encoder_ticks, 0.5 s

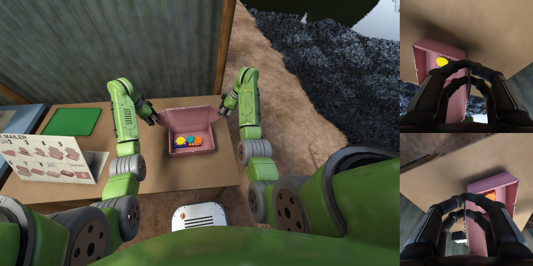R joints 9 11 48 54 143 141 -37, 591 -204 190, 9 27 -96, -94 34 1, 0, tips 18 -3 146, 18 6 146, -18 4 145, -18 -9 146. L joints 4 16 36 65 140 144 -35, 594 168 188, 9 -27 -96, 94 34 -1, 0, tips 18 4 146, 18 -6 146, -18 -3 145, -18 10 146. Torso joints 761. Base. Camera 103 -10 812, 52 -7 -85, -14 -99 0
2148,2178,2589,2663,3673,3651,1630,0,18,-3,146,18,6,146,-18,4,145,-18,-9,146,2098,2228,2453,2785,3639,3689,1652,0,18,4,146,18,-6,146,-18,-3,145,-18,10,146,761,0,0,2048

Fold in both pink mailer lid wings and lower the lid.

2126,2106,2601,2763,3661,3651,1786,0,18,21,130,18,-28,122,-18,-27,124,-18,25,124,2073,2165,2458,2881,3629,3688,1807,0,18,-20,131,18,30,122,-18,29,123,-18,-24,124,761,0,0,2048
